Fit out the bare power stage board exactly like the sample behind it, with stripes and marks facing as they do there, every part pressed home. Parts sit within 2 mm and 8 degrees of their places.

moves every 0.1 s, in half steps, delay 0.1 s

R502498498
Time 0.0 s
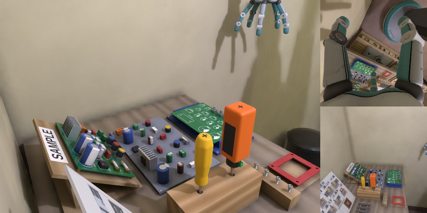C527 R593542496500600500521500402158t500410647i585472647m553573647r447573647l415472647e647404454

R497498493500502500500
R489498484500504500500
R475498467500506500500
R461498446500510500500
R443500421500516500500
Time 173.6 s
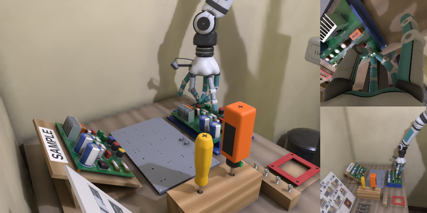C527 R534594449499599489584507554009t500487645i590471645m507510645r493510646l406469644e594449446

hold
hold
R502500502493502503500
R504502503487504506500
R504502503489504504500
R502502500
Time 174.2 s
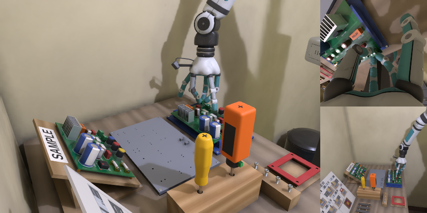C527 R534594449496598483585512552009t500487645i590471645m507510645r493510646l406469644e594449448

R502502498
R502504500
R502506500
R502506500
R502504500
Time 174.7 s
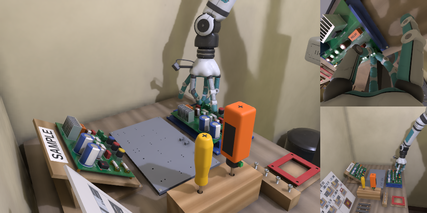C527 R534596449496598482585513552009t500487645i590471645m507510645r493510646l406469644e593450449

hold
hold
R502504500t500520486m492485489r509482487
R502508500t500521485m491484488r510481486
R502514500i499500500m491483488
R502518500
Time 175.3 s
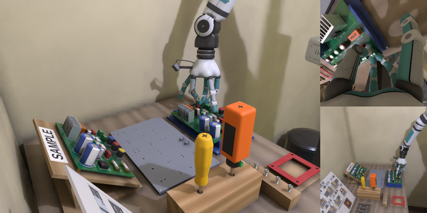C527 R534596449496598482585513552008t500488645i590471645m507510645r493509645l406469644e592450449

hold
R502516500t500521486m489484488r512483487
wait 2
R502508500t500511494m494492495r506491494
R502502500t500499500m500499500r500499500
R502500500m501500500r499500500
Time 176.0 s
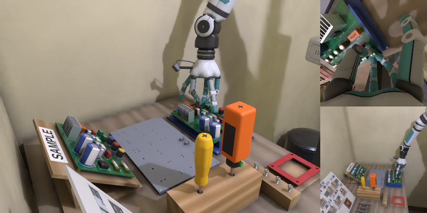C527 R534596449496598482585513552008t500487645i589471645m506510645r493509646l406469644e592450449

R502498500m501500500
R500482500t500500499m501501499r500500499
R500462500i502500499r499501499l499500499
R502432500500500500500
R504408501t500498501i508498496m502502501r498503501l494498496
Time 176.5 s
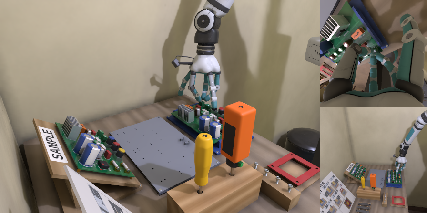C527 R534591449496598482585513552012t500485644i589471645m508511644r492511645l406469643e595448448

R502394500t500493501i515495492m505506501r496506501l488496492
R502392500t500489502i514495491m507509502r494509501l487496491
R502400500t500487501i512496491m508510501r493510500l488496491
R503414496502500498500t500488501i505498496m508511501r492511501l492497493
R510442477511500496500t500488501i505498496m507510501r492511501l495498495
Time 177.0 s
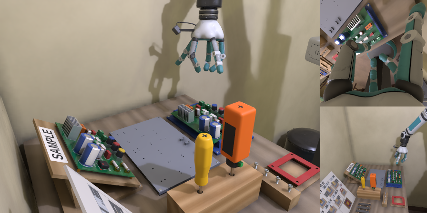C527 R534563449496598483585513552036t500473646i604466637m515520646r485520646l391464633e612437445

R518470455521500494500t500489500m507510500r492511500
R521490451523500494500t500489500i504499497m507510500r493510500
R517500460519500497500t500489500i504499496m507510500r493510500l498500498
R510502479511500498500t500489500m507510500r493510500l495499496
R505502495t500489500i504499496m507510500r493510500
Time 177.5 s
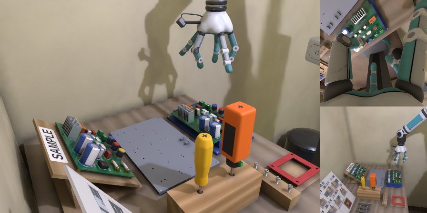C527 R538558439499600500585501553072t500455647i609464633m526535646r474536647l393465634e620433438

Rt500489500i502499498m507510500r493509500
Rt500488500m507510500r493509500
Rt500488500m507510500r493509500
Rt500489500i504499496m507510500r493510500
Rt500489500m507509500r493510500
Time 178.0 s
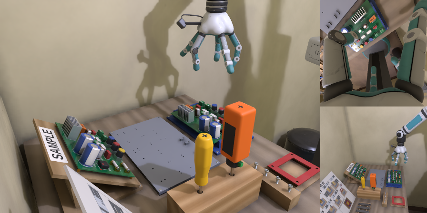C527 R538558439500600500585500553108t500437647i608464633m536550647r464549647l388464630e620434437

Rt500492500m506508500r494508500
hold
hold
hold
hold
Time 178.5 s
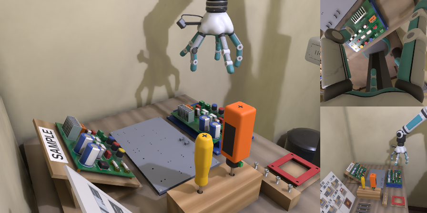C527 R538558439500600500585500553129t500427647i609465633m543559647r457558647l388464630e620434437

hold
hold
hold
hold
hold
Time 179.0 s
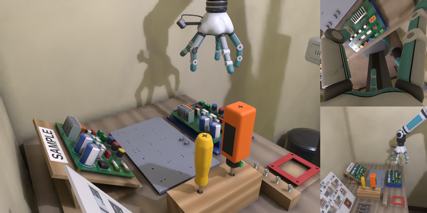C527 R538558439500600500585500553129t500427647i609465633m543559647r457559647l388464630e620434437

hold
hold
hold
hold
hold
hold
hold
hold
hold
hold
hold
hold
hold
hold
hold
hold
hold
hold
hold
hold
R502498500
done
